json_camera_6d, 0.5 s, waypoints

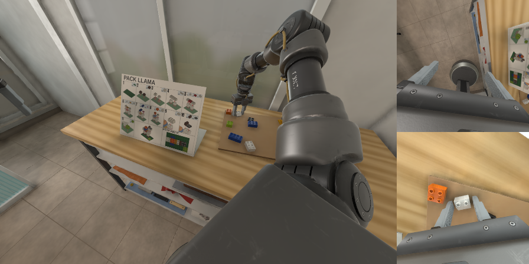R 242 -115 803, 0 73 68, 97 -17 18, 45. L -484 -29 305, 0 73 68, 78 -43 46, 110. Base. Head -39 43. Camera 489, 0 -73 -68
{"right": {"position": [0.242, -0.115, 0.803], "rotation": [-0.249, -0.660, 0.709, 0.968, -0.169, 0.183], "gripper": 0.045}, "left": {"position": [-0.484, -0.029, 0.305], "rotation": [-0.631, -0.531, 0.565, 0.776, -0.431, 0.461], "gripper": 0.110}, "base": [0.000, 0.000, 0.000], "head": [-0.683, 0.750]}

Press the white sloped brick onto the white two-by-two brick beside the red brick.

{"right": {"position": [0.242, -0.115, 0.802], "rotation": [-0.249, -0.660, 0.708, 0.968, -0.169, 0.183], "gripper": 0.000}, "left": {"position": [-0.483, -0.029, 0.306], "rotation": [-0.631, -0.531, 0.565, 0.776, -0.431, 0.461], "gripper": 0.110}, "base": [0.000, 0.000, 0.000], "head": [-0.680, 0.750]}
